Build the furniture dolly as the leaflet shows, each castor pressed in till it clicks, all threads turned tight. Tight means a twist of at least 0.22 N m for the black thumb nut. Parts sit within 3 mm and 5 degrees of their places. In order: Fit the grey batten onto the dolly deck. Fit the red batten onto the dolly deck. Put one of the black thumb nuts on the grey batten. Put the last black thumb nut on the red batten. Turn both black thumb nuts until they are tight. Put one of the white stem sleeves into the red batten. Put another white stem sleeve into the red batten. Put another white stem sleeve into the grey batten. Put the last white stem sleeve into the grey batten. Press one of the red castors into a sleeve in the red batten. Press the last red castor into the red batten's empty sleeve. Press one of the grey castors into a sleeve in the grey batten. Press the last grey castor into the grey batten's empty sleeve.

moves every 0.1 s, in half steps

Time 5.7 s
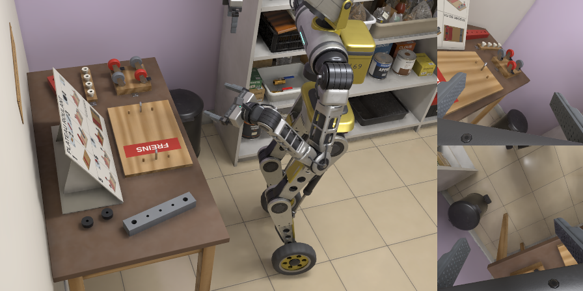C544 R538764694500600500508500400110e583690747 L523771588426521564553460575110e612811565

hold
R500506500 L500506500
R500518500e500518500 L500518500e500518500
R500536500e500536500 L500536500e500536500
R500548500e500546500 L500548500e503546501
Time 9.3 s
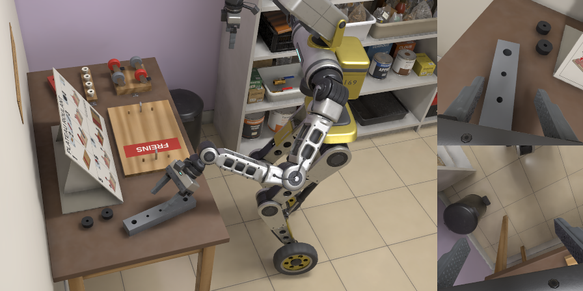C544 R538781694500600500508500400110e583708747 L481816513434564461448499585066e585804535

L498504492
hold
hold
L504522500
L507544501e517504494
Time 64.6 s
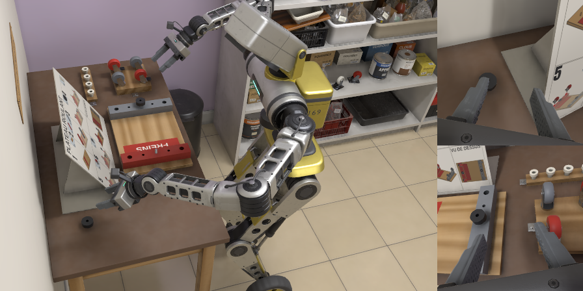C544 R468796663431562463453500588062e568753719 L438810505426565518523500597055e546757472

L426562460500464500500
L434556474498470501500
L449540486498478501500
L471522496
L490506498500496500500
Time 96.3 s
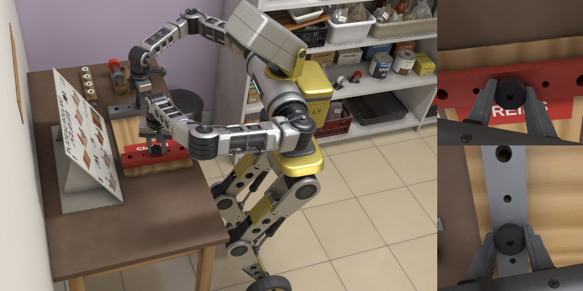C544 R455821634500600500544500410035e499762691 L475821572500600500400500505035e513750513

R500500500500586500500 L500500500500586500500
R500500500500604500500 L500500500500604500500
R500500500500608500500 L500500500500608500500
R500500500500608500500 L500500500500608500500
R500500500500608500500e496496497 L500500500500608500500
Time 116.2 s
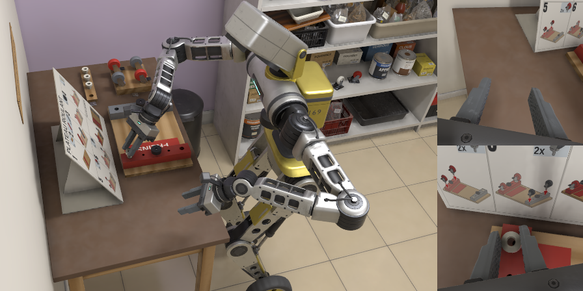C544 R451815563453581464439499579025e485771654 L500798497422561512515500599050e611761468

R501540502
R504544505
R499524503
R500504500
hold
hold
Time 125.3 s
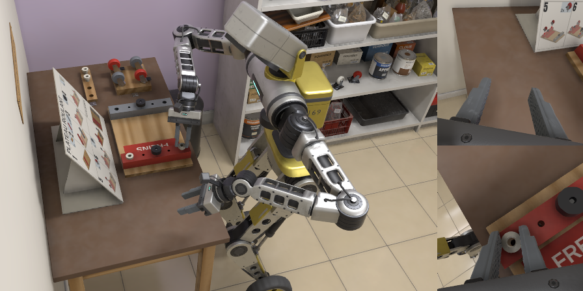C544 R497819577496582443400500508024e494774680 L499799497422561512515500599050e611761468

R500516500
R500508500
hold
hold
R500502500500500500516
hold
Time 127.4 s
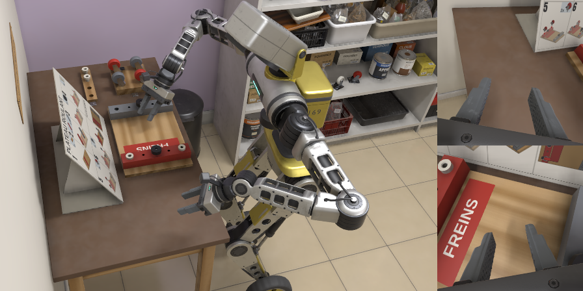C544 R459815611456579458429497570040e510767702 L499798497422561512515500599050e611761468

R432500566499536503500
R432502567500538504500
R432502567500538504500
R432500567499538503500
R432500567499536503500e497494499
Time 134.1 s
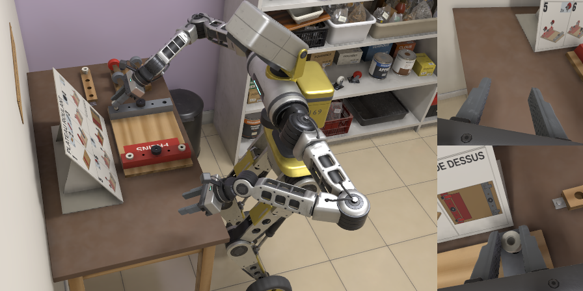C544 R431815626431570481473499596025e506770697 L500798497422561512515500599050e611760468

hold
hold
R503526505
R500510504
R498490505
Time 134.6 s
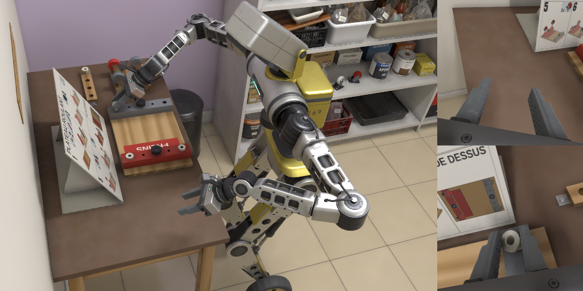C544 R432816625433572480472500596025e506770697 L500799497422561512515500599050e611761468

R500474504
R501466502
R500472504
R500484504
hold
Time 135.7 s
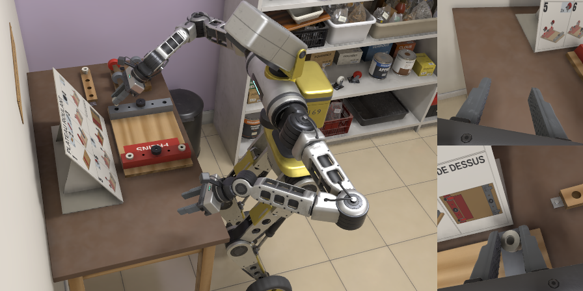C544 R432812626434573481473500596025e506769697 L499798497422561512515500599050e611761468

R500518500
R500520500
R502524499
R502526499
R502532499
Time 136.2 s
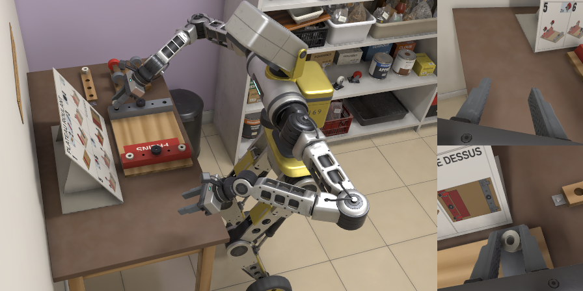C544 R432815626433572481473500596025e507771697 L500798497422561512515500599050e611760468

R500538500
R501538502
hold
hold
R499516507
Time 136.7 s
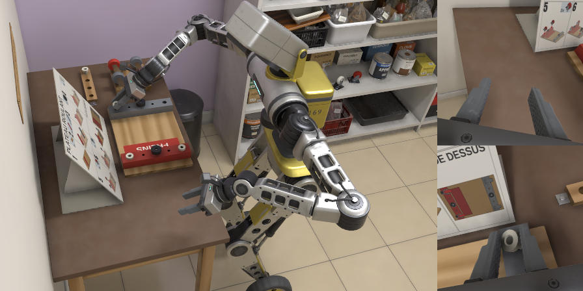C544 R432817625432571480472500596025e507772697 L500798497422561512515500599050e611760468

R498500505e495488498
R499484503
R501468502
R501464502
R496472506
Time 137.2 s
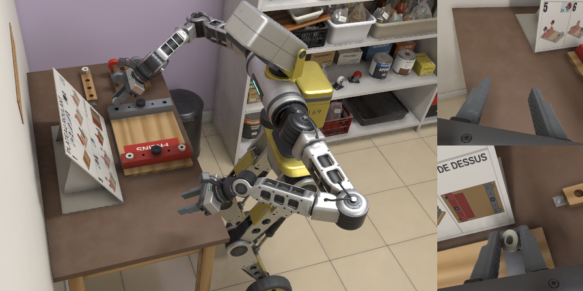C544 R432812625434573481473500596025e506769697 L499798497422561512515500599050e611760468

R498486505
hold
hold
hold
R500508500
R500516500
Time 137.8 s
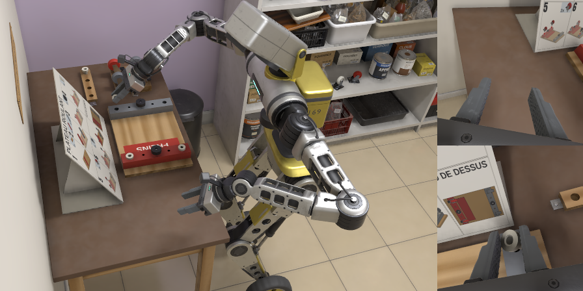C544 R432810626434573481473500596025e506768698 L499798497422561512515500599050e611760468

R500520500
R500520500
R499520498
R499518498
R500522500
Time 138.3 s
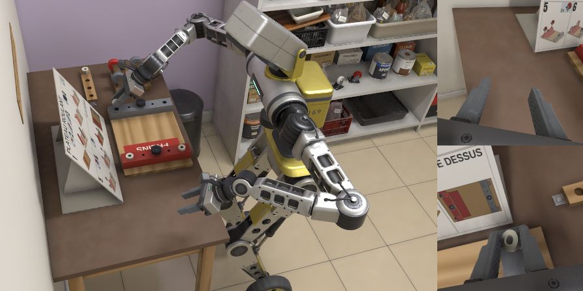C544 R431815626434573481473500596025e506770697 L499798497422561512515500599050e611760468

R500526500
R501526502
R501532502
R502534504
hold
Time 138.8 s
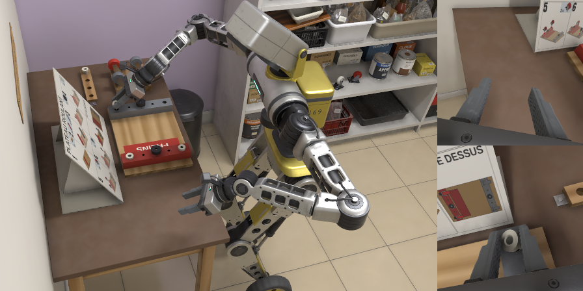C544 R431816625432571481472500596025e507771697 L500798497422561512515500599050e611760468

hold
R502518504
R501504502
R501488502
R502472499
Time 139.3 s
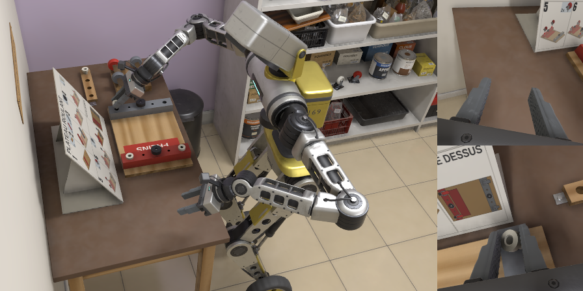C544 R432816626434573481473500596025e506771697 L499799497422562512515500599050e611761468

R500462500
R499470503
R498484505
hold
R500500500
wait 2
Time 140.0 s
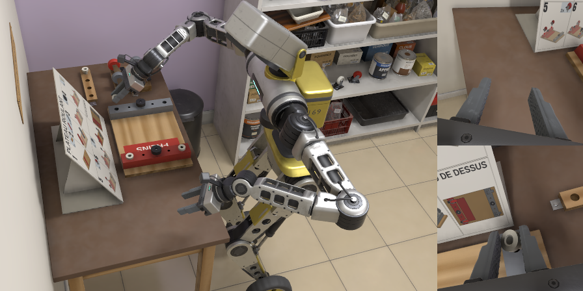C544 R431809626434573481473500596025e506768697 L499798497422561512515500599050e611760468

R500504500493500499500
R500506500484500499500
R500508500477500498500
R500510500470500497500e520494519
R501510497467500496500e524496522
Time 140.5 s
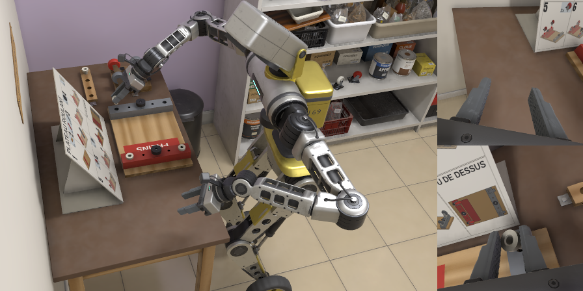C544 R432811626436570470473516595025e510768701 L499799497422561512515500599050e611761468

R499508498468500498500
R500510500470500497500
R500510500471500496500
R500506500477500498500
R500502500484500499500
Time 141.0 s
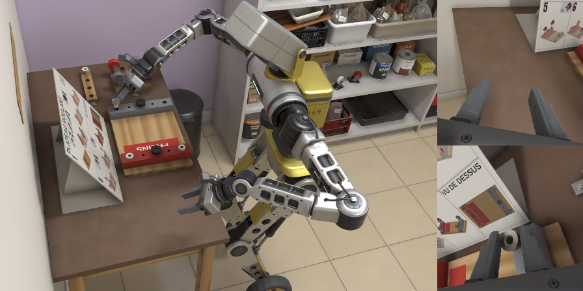C544 R432813626438562453474540588025e515769704 L499798497422561512515500599050e611761468

hold
R500500500
hold
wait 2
R500506500
R503510501
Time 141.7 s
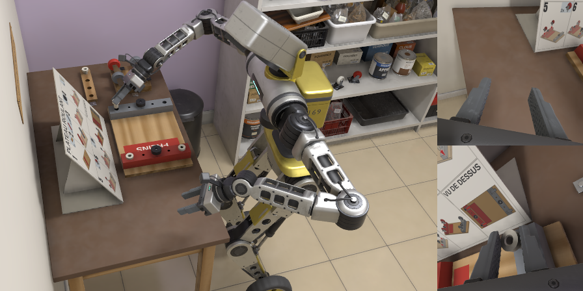C544 R432814626438560450474545586025e515769705 L499798497422561512515500599050e611761468

R503514501
R501514502
R500514500
R500512500
hold
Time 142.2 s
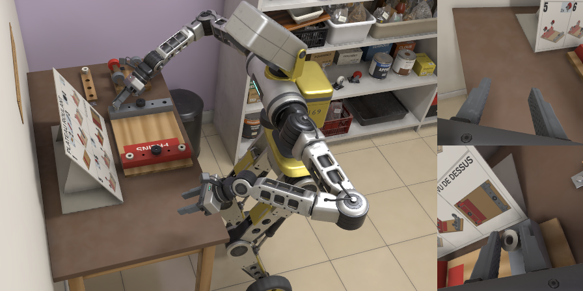C544 R432818626438560450474545586025e515771705 L499798497422561512515500599050e611761468

R500502500
hold
hold
R500500500500500500510
R500500500500500500509
hold
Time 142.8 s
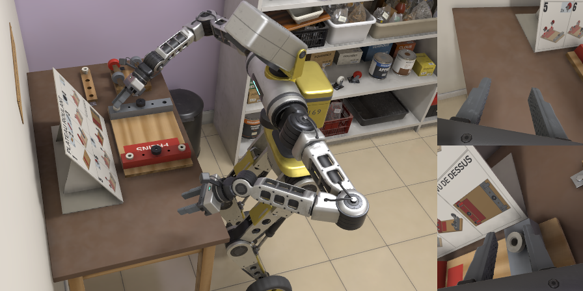C544 R432818626438560450474545586034e515771704 L499798497422561512515500599050e611761468

hold
R500500500500500500509
hold
hold
hold
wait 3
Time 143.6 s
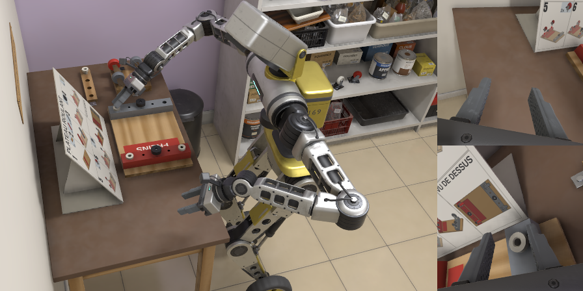C544 R432817626438560450474545586043e515771705 L499798497422561512515500599050e611761468

hold
R494484507
R487466519504504498500
R469468546509510496500
R452486571516516492500
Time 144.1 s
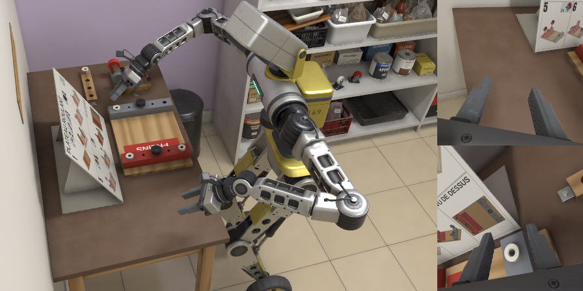C544 R429813631437563454478542588043e515768705 L499798497422561512515500599050e611761468

R441498586518520491500
R441504586518520491500
R442508587518520491500e481490487
R443506589519520493500
R443506589521520492500
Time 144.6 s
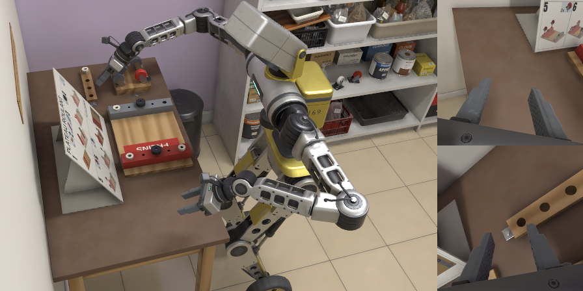C544 R413814654436574477497527596043e511766702 L499799497422561512515500599050e611761468

R444508588520520491497
R444506586518520491500
R444506588519520493500
R444506588521520492500
R445506584519520493500
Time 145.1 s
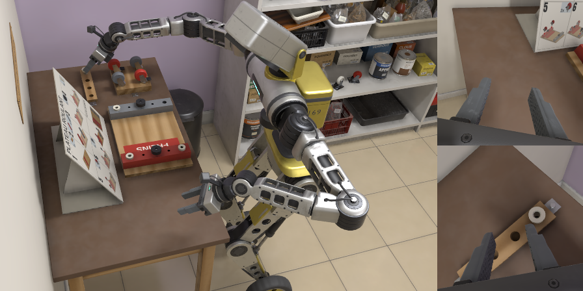C544 R396816680442581505519508598040e501767692 L499798497422561512515500599050e611761468

R455504568515516495500
R469504550512512497500
R482500528508506498500
R494500510
hold
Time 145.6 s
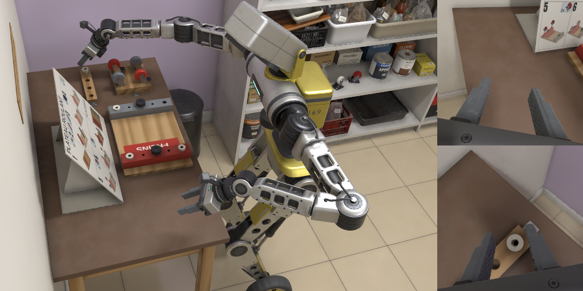C544 R391816689444582515525500597040e493766682 L499798497422561512515500599050e611761468

hold
R500516500
R500530500
R500536500
R500530500
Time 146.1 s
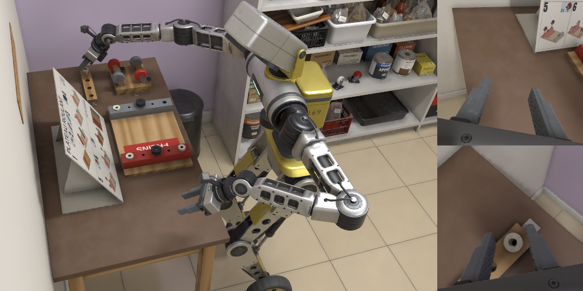C544 R391821690444582515526500597040e493768681 L499798497422561512515500599050e611761468

R500522500
R500516500
R500510500
hold
hold
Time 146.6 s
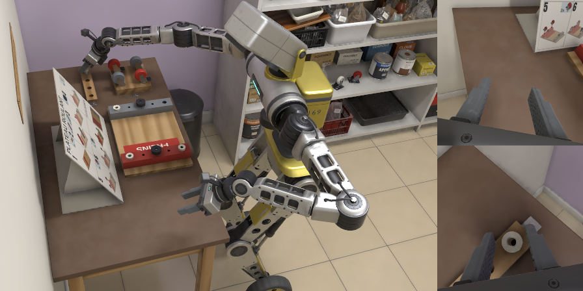C544 R391825690444582515526500597040e493770680 L499798497422561512515500599050e611761468

R500498500500500500460
hold
hold
hold
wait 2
R499476498
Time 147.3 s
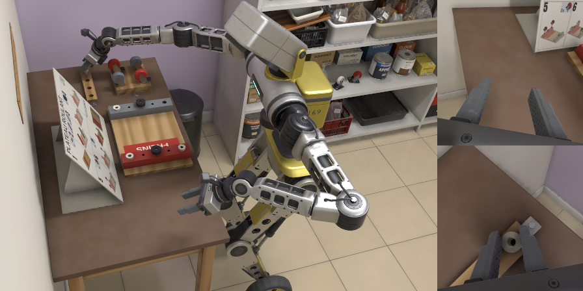C544 R391825690444582515526500597025e493770680 L499798497422561512515500599050e611761468

R503450492500496500500
R510442471500484500500
R521452450500472500500
R526466439499466498500
R530474437499464498500
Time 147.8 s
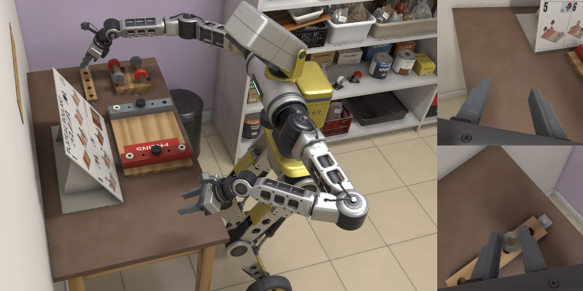C544 R394813680443582505508500600025e497765688 L499798497422561512515500599050e611761468

R536482436500462500500
R543486442500464500500
R551488445500464500500
R558490446499464498500
R566492449499464498500
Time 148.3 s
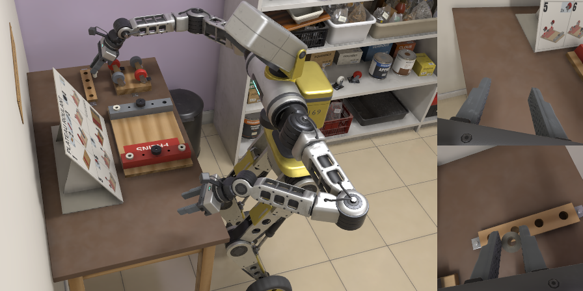C544 R405809666444582488478499598025e505765697 L499798497422561512515500599050e611761468

R572494450499464498500
R580496453498464501500
R585496455498462501500
R590500457499462498500
R596502459499464498500
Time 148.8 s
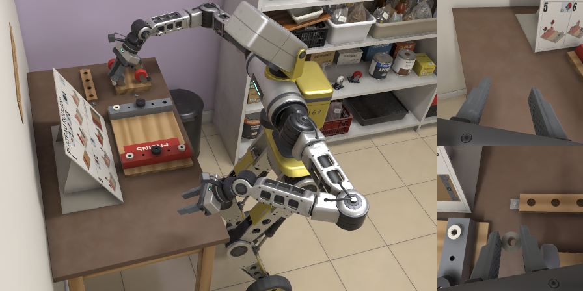C544 R429807652452582468444500583025e517763707 L499798497422561512515500599050e611761468

R602504463499466498500
R604504466500466500500
R603506469500466500500
R603506471499468498500
R604506473499470498500
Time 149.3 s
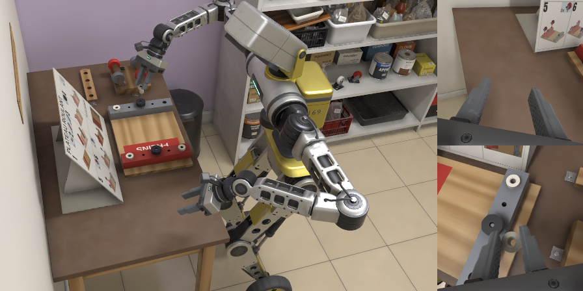C544 R457808643464582455421499561025e531759715 L499798497422561512515500599050e611761468

R602508476499472498500
R584508482500476500500
R563506488500482500500
R534504493499490498500
hold
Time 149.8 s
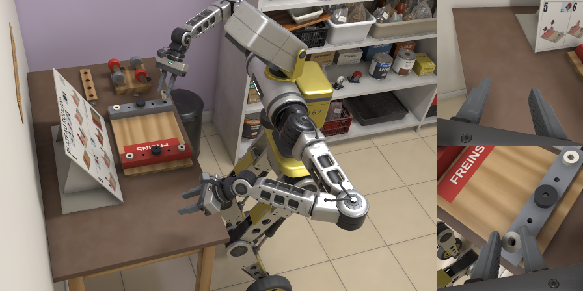C544 R476810638474582449411500545025e541754718 L499798497422561512515500599050e611761468

R500500500
hold
hold
hold
R498508501
R499516503
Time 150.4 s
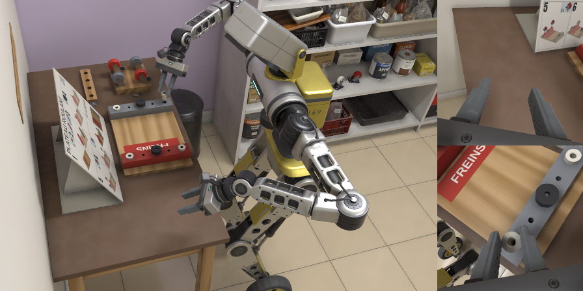C544 R476811638474582449411500545025e541755717 L499798497422561512515500599050e611761468

R501520502
R500518500
R500518500
R500518500
R500522500
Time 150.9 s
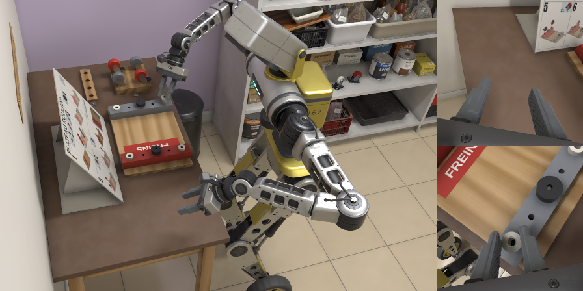C544 R476816639474582449411500545025e540755717 L499798497422561512515500599050e611761468

R500526500
R500522500
R500516500
R500508500
hold
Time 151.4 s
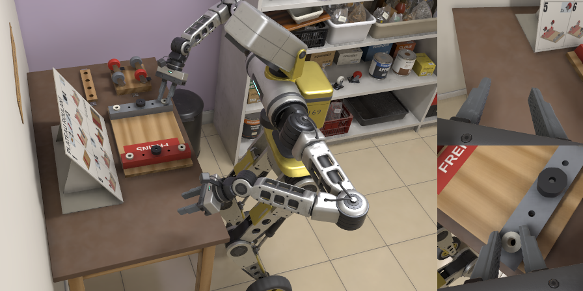C544 R476820639474582448411500545025e539756717 L499798497422561512515500599050e611761468

hold
R500502500500500500515
hold
R500500500
hold
R495486504502502499500
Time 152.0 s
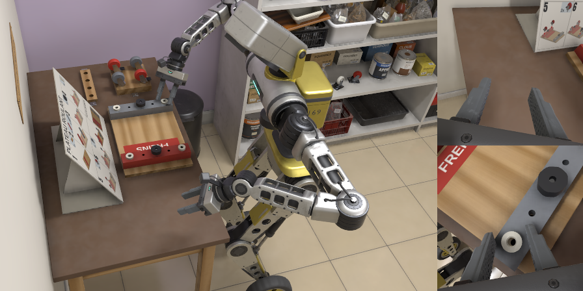C544 R476820639474582448411500545040e539756717 L499798497422561512515500599050e611761468

R490462511504504498500
R473448526506512493500
R451450550511520486500
R434460567516526482500
R430470571516530482500
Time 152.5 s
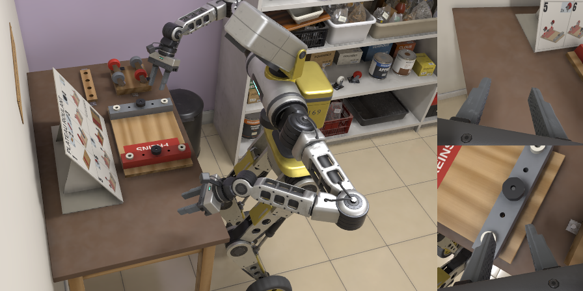C544 R469810647475587457416503555040e536756716 L499798497422561512515500599050e611761468

R430480571516530482505
R431488570516530482500e449510482
R431492570518530482504e445506477
R432496572518530482500e443504474
R432502572518530482500
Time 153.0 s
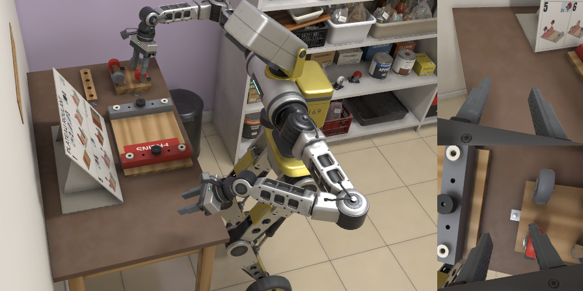C544 R448806668483596478438507578048e523759711 L499799497422562512515500599050e611760468

R432506572518530482500
R432512572518530482500
R432516572516530483500
R438518565515526484503
R450516553514522487500
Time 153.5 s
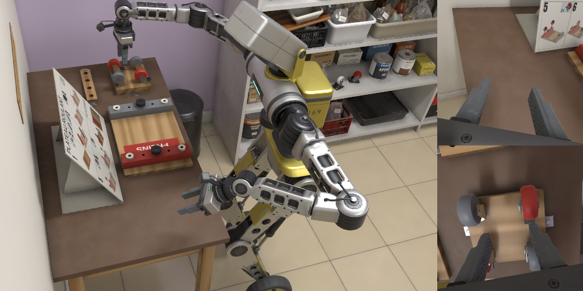C544 R431808687496600495463503593051e504760697 L499798497422561512515500599050e611761468

R469512532510514493500
R487506515505506497500
hold
hold
R498502501
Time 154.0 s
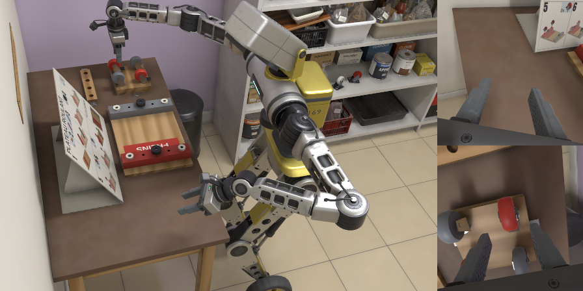C544 R427810691500600500469500595051e499760691 L499798497422561512515500599050e611761468

hold
hold
hold
R499516498
R497532499
R498542501
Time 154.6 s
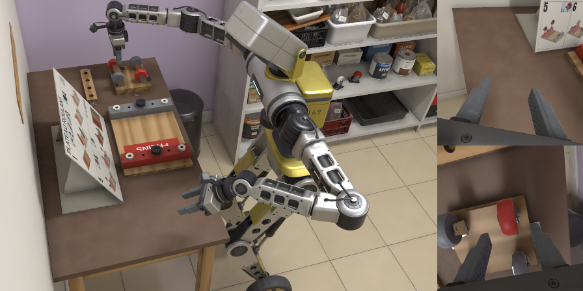C544 R426813691500600500469500595051e498761690 L499798497422561512515500599050e611761468

R500544500
R500538500
R500532500
R500524500
R500518500
